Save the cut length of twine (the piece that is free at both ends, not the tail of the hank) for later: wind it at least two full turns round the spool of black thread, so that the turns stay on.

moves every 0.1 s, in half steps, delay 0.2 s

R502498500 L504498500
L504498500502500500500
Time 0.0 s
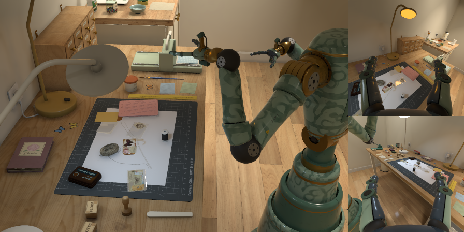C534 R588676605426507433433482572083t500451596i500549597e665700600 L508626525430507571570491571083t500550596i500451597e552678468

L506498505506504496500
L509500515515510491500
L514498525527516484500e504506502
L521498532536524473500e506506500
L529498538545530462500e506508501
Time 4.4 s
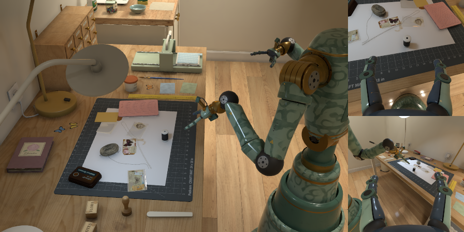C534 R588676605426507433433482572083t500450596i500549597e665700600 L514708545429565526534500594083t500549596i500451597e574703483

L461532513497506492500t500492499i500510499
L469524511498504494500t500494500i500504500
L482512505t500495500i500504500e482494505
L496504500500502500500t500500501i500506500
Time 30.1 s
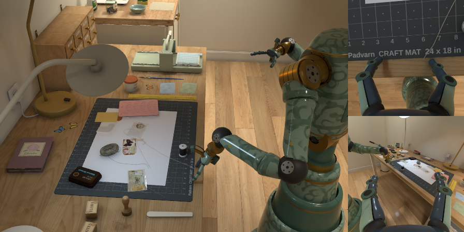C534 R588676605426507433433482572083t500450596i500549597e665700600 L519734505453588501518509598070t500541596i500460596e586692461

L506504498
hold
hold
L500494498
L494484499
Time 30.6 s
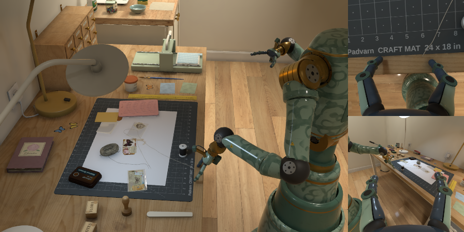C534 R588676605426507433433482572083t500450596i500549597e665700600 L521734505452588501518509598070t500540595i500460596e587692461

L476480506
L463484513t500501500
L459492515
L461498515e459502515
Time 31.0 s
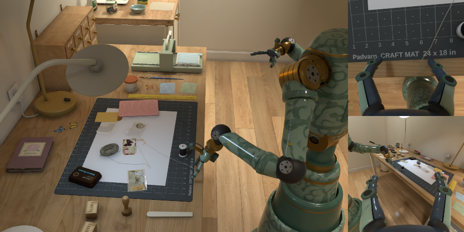C534 R588676605426507433433482572083t500450596i500549597e665700600 L517731506453588500518509598069t500540596i500460596e584692461

L469502513
L477502508498500502500
hold
L498498500
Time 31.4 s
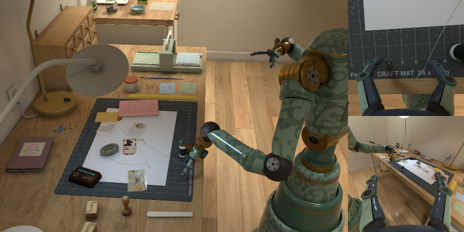C534 R588676605426507433433482572083t500450596i500549597e665700600 L509731509453588500518510598070t500540596i500460596e576693465

hold
hold
L502502498
L500506498
L502508498
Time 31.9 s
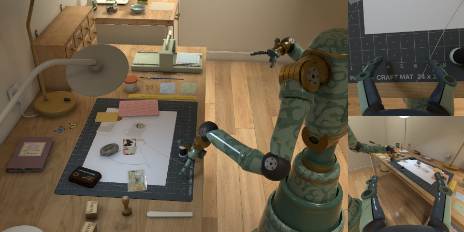C534 R588676605426507433433482572083t500450596i500549597e666700600 L508731509452588500518510598070t500540596i500460596e575693466

L502506498
L502504498
L502502500
L502502500
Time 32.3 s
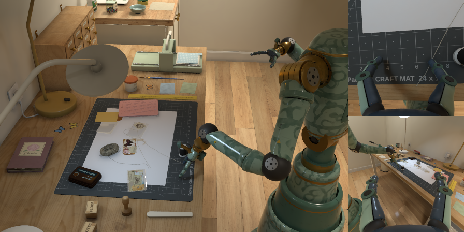C534 R588676605426507433433482572083t500450596i500549597e665700600 L508733509452588499518510598070t500540596i500460596e575693466

hold
L504502498
L506502498
L508502495t500501500
L511502493
L513502493
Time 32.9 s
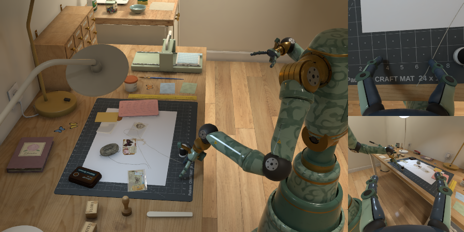C534 R588676605426507433433482572083t500450596i500549597e665700600 L508733509452588500518510598070t500540596i500460596e576693466

L513502493
L515500491t500499500
L515500491
L515500491t500498500
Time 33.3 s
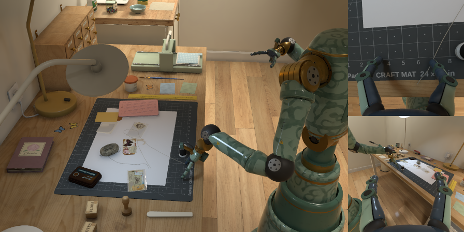C534 R588676605426507433433482572083t500450596i500549597e665700600 L510733508452588500518510598071t500542595i500460596e578693465

L513500491
L513500493
L511500493t500498501
L509500493
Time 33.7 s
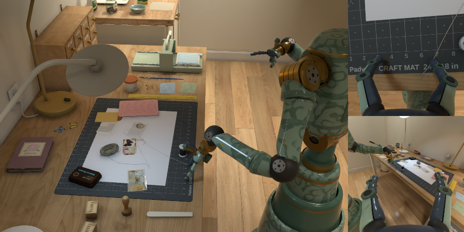C534 R588676605426507433433482572083t500450596i500549597e665700600 L513733506452588500518510598071t500542595i500460596e580693463

L508500495t500498501
L506502496
Lt500498500
Lt500497500
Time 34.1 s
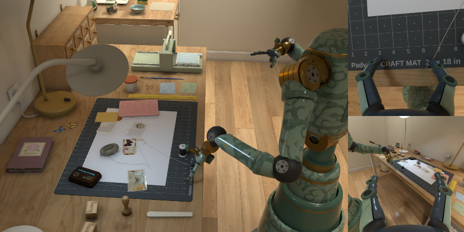C534 R588676605426507433433482572083t500450596i500549597e665700600 L515733505452588500518510598071t500541596i500460596e582692462

hold
hold
L498492500
L494486502t500497501e484494497
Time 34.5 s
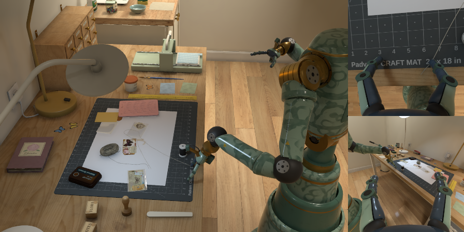C534 R588676605426507433433482572083t500450596i500549597e665700600 L515733505452588500518510598071t500541595i500460596e582692462

L485486511500500500500t500500501
L477492518t500502500
L477498518
L483500511
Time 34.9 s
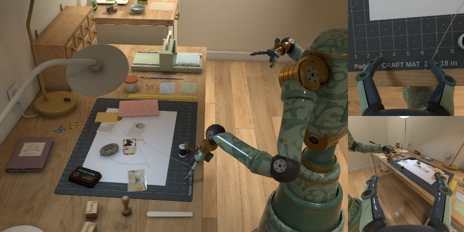C534 R588676605426507433433482572083t500450596i500549597e665700600 L513731506452588500518510598068t500539596i500460596e580692462

L491500507
hold
hold
hold
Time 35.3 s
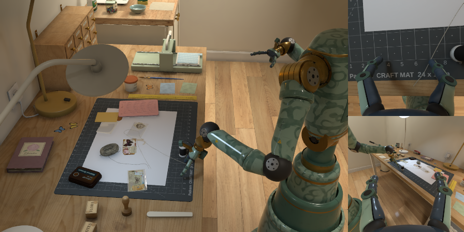C534 R588676605426507433433482572083t500450596i500549597e665700600 L509732509452588500518510598070t500541596i500460596e575693465

L504502500
L504506502
L502508502
L502506500
hold
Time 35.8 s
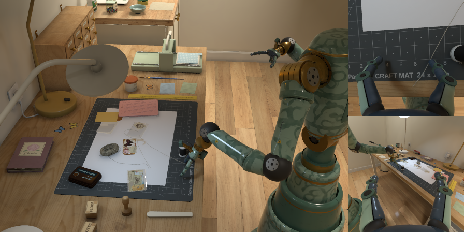C534 R588676605426507433433482572083t500450596i500549597e665700600 L509732509452588500518510598070t500541596i500460596e576693466

L502502500
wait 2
L504500498
L506500496
L508500495
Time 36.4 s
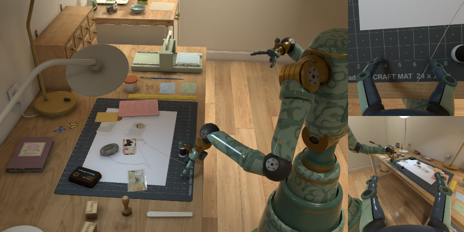C534 R588676605426507433433482572083t500450596i500549597e665700600 L509733510452588500518510598070t500540595i500460596e576694466

L510500495
L511500493
L513500491t500499500
L513500491
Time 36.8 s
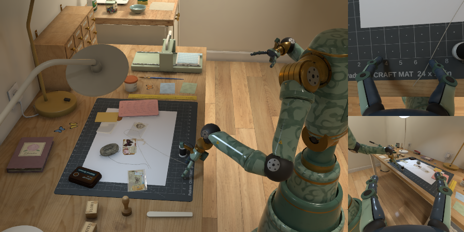C534 R588676605426507433433482572083t500450596i500549597e665700600 L511733509452588500518509598071t500541595i500460596e577694465

L513500491
L513500491
L513500491
L511500493
